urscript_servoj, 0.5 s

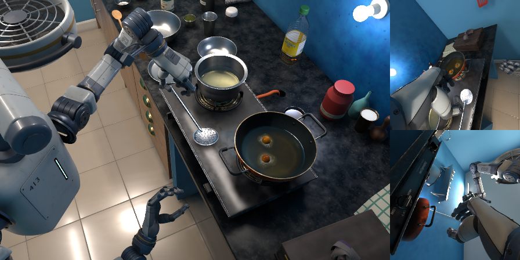R joints 27 19 -69 84 11 44 -61, 403 140 135, 76 55 35, -65 66 36, 29, tips 15 25 124, 21 69 126, 4 69 125, -12 69 122, -27 71 109. L joints -2 88 58 117 97 -108 26, 310 348 352, 0 0 -100, -100 0 0, 14, tips 18 -26 106, 17 -68 107, 6 -43 74, -10 -40 66, -21 -39 60. Torso joints 557. Camera 578 -249 1049, -20 57 -80, 94 35 1
servoj([0.4706, 0.3292, -1.1978, 1.4661, 0.1980, 0.7711, -1.0583]) # right
rq_move(179) # right
set_thumb([0.015, 0.025, 0.124]) # right
set_index([0.021, 0.069, 0.126]) # right
set_middle([0.004, 0.069, 0.125]) # right
set_ring([-0.012, 0.069, 0.122]) # right
set_little([-0.027, 0.071, 0.109]) # right
servoj([-0.0429, 1.5323, 1.0199, 2.0419, 1.6980, -1.8788, 0.4611]) # left
rq_move(217) # left
set_thumb([0.018, -0.026, 0.106]) # left
set_index([0.017, -0.068, 0.107]) # left
set_middle([0.006, -0.043, 0.074]) # left
set_ring([-0.010, -0.040, 0.066]) # left
set_little([-0.021, -0.039, 0.060]) # left
set_torso([0.557])

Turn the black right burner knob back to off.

servoj([0.2929, 0.1261, -1.1717, 1.3663, 0.6090, 0.6596, -0.7602]) # right
rq_move(180) # right
set_index([0.021, 0.068, 0.126]) # right
set_middle([0.004, 0.068, 0.125]) # right
set_little([-0.027, 0.072, 0.109]) # right
servoj([-0.0432, 1.5278, 1.0196, 2.0453, 1.6955, -1.8789, 0.4610]) # left
rq_move(216) # left
set_middle([0.006, -0.043, 0.075]) # left
set_little([-0.021, -0.038, 0.060]) # left
set_torso([0.558])
